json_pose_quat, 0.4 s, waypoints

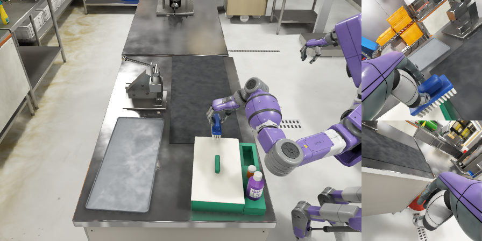R 486 -264 197, 10 2 -100, 98 15 10, 24, tips 15 27 124, 21 67 125, 4 67 125, -13 67 121. L 511 403 154, 11 9 -99, -78 -61 -14, 17, tips 16 -31 124, 22 -63 125, 4 -62 125, -12 -61 122. Base. Camera -97 1192 958, 56 -54 -63, -69 -73 0
{"right": {"position": [0.486, -0.264, 0.197], "rotation": [0.032, 0.650, 0.758, 0.038], "gripper": 0.024, "thumb": [0.015, 0.027, 0.124], "index": [0.021, 0.067, 0.125], "middle": [0.004, 0.067, 0.125], "ring": [-0.013, 0.067, 0.121]}, "left": {"position": [0.511, 0.403, 0.154], "rotation": [0.065, -0.897, 0.437, -0.031], "gripper": 0.017, "thumb": [0.016, -0.031, 0.124], "index": [0.022, -0.063, 0.125], "middle": [0.004, -0.062, 0.125], "ring": [-0.012, -0.061, 0.122]}, "base": [0.000, 0.000, 0.000]}

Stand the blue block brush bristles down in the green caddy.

{"right": {"position": [0.485, -0.264, 0.198], "gripper": 0.025, "middle": [0.004, 0.066, 0.125]}, "left": {"position": [0.510, 0.403, 0.156], "rotation": [0.066, -0.897, 0.436, -0.032], "gripper": 0.002, "thumb": [0.016, -0.051, 0.117], "index": [0.021, -0.051, 0.121], "middle": [0.005, -0.057, 0.123], "ring": [-0.012, -0.058, 0.121]}, "base": [-0.108, -0.031, -0.002]}
